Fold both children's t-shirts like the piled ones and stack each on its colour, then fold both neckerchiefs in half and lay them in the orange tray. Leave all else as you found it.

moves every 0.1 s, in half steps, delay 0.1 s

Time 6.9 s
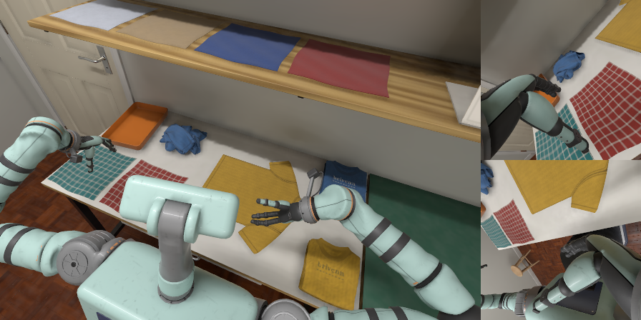C548 R515638332401489512489599501081t513490603i518589604m503590605e601620262 L395653384500600500462500408081t513510603i518411604m503410605e343647315

R470488575394572579500
R489514579384572575500
R506538575380570569500
R514558562380570562500
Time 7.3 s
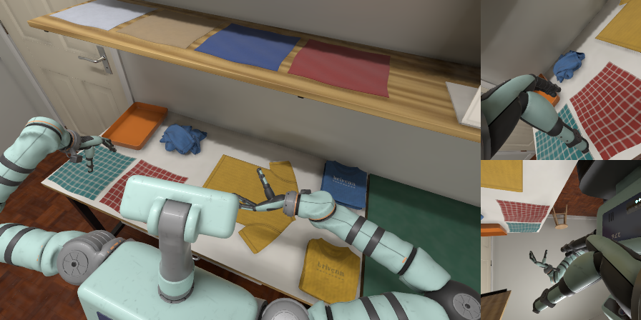C548 R511637352439479577427552456081t513490603i518589604m503590605e602622272 L395653384500600500462500408081t513510603i518411604m503410605e343647315

R519572547380568554500
R520580527384566549500
R519584507391566542500
R517586486396562535500e499512527
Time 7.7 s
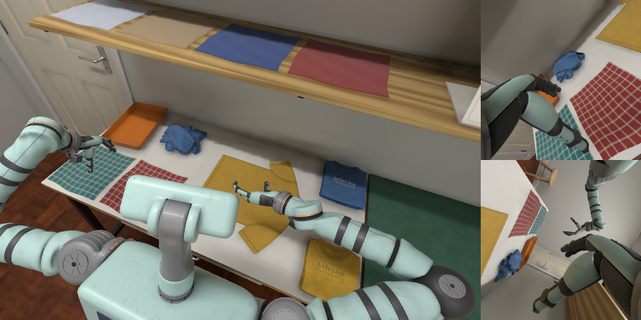C548 R516656362482544588402485488081t513490603i518589604m503590605e602624279 L395653384500600500462500408081t513510603i518411604m503410605e343647315

R515582469406556528500e498512523
R509574456415550520500e498510523
R506564451425546513500e496510524
R505550449434540509500e495504518
